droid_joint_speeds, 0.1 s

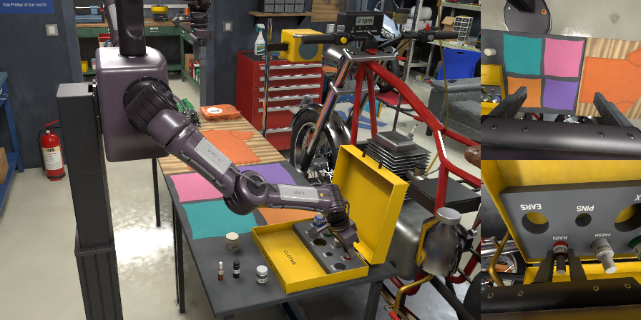R joints 44 25 -48 48 -40 -35 68, 670 -244 55, 42 2 -91, -6 100 0, 22. L joints 16 143 0 113 -84 55 108, 327 407 556, 0 0 -100, 0 100 0, 110. Torso joints 892. Base. Camera -23 -1205 897, 28 86 -42, 95 -30 2

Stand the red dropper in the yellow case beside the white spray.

[0.00, 0.00, 0.00, 0.01, 0.00, 0.00, 0.00, 0.67, 0.01, 0.00, 0.00, 0.00, 0.00, 0.00, 0.00, 0.00, 0.000, 0.000, 0.000, 0.00]
